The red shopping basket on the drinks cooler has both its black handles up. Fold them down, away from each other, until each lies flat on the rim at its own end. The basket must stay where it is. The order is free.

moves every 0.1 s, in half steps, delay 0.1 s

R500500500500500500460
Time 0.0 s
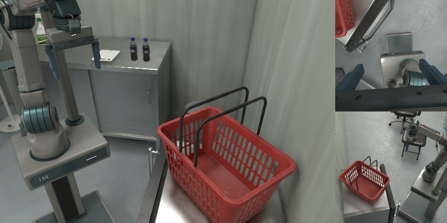C534 R432585430500600500417500443110e370557484

R512502501500494500460
R532506501498486498460
R557510502496474496475
R575514502494466497500
R585514503492462497500
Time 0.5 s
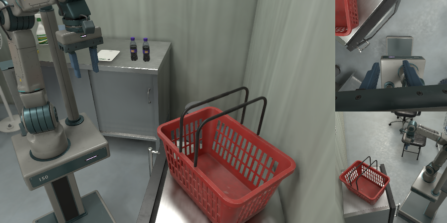C534 R440587430501600498426500433046e371557481

R587514503491462495500
R587514503493462495500
R585512505493462495500
R587512503493462495500
R587512503491462495500
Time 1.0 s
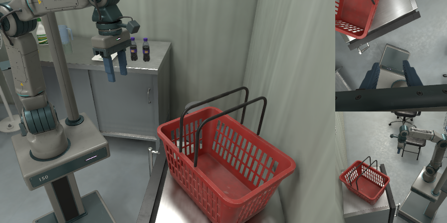C534 R463590431506600492453496412046e379556466

R587514503491462495500
R587514505493462495500
R587514505493462495500
R587514505493460495500
R587514505491460495500
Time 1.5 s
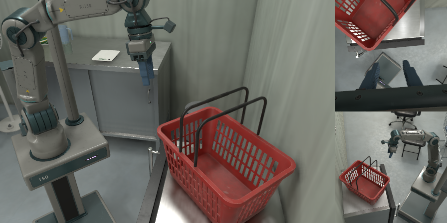C534 R485594431512599489485491402046e392559450

R587514503491462495500
R585514503491462495500
R585516503493462495500
R587518503493462495500
R587518503493462495500
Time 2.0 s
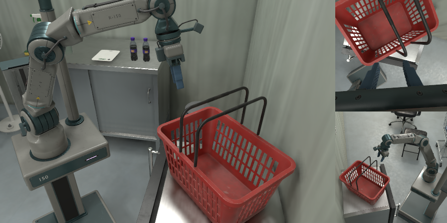C534 R508598432520597488520484403046e411568441

R587520505491462495500
R585520505491462495500
R573520502494468497500
R556518500494474497500
R534510500496484496500
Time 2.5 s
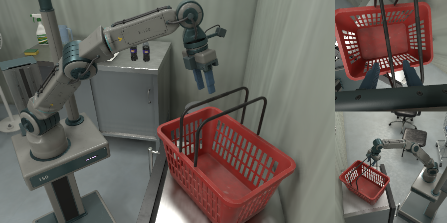C534 R529603433526596489549477416046e432581441

hold
hold
hold
R500500500
hold
R500506500
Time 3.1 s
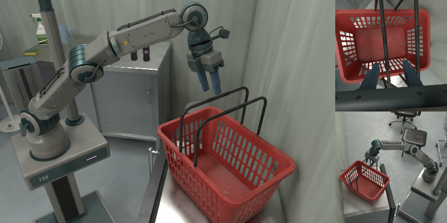C534 R532604433528595489552476418046e435584442

R500526502
R500544504e481492474
R500544502e483494476
R500532500
R498516500
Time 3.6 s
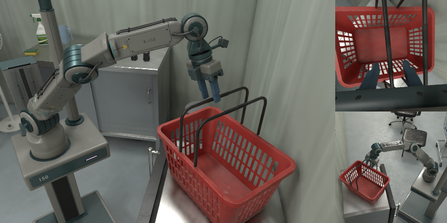C534 R533612433528595489552475418046e433583438

hold
hold
R500498500500500500464
hold
R500500500
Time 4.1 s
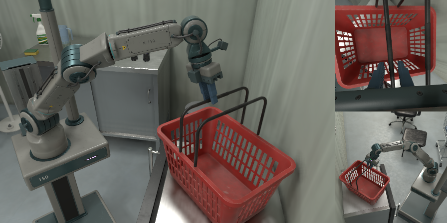C534 R532614433528595489552475418011e431582437

hold
R500500500500500500497
hold
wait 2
R488502517502500502500
R474506537
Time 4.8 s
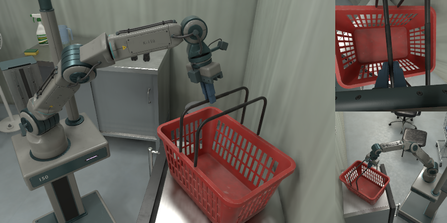C534 R532614433528596489552476418009e432582437

R460514559504500502500
R453522569504500504500
R452532574504500504500
R453542571504500504500
R455552567504500504500
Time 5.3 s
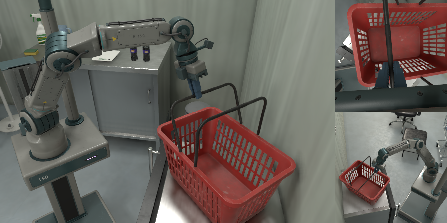C534 R522619450526596492553479418009e421574439

R458558563507500505507
R462566556
R467574550506500503500
R472580541504500504507e499500494
R477582533504500504500e507506491
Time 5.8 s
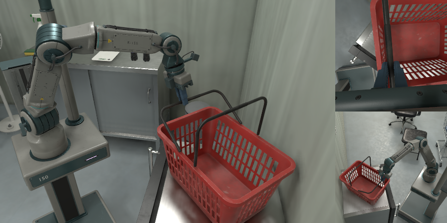C534 R512637464524597496553484417011e415569442

R484576520504500504500
R489564513504498504500
R495544507
R496528502502500502518
R498514500
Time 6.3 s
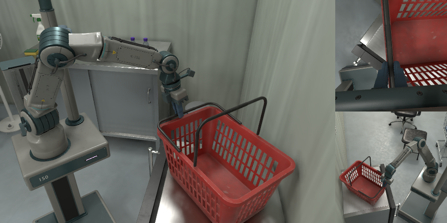C534 R509653469522598499554487417024e417571440

hold
hold
hold
R504472498498498496517
R509444491497498490500
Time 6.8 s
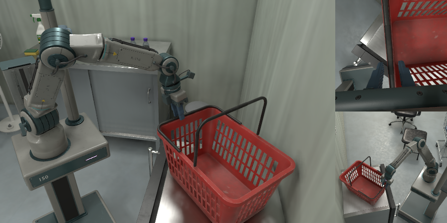C534 R509654469521598499554488417042e418571440

R518418476497498486500
R526406461496496484500
R536406446494496483500
R542412439494496483500
R545420433494498483500
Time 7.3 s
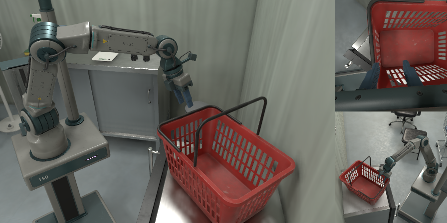C534 R516632460534594496554477419046e411568441

R550426426494498483500
R554432422494496481500
R556436418494496481500e517518468
R555442416496496482500
R557448413496498482500
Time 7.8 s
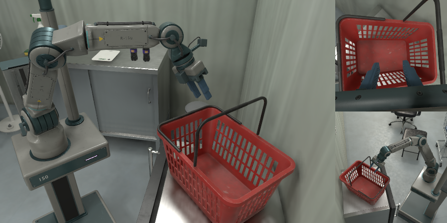C534 R529614440548587493552465422046e413570436

R559456411494498481500
R559462413494496481500
R548474424494498485500
R536488444497498488500
R519494474
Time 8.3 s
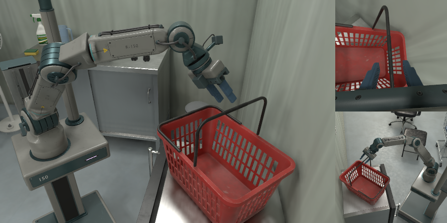C534 R543604418560579491548454425046e421578429

hold
R500498500
hold
R500504500
R498526500
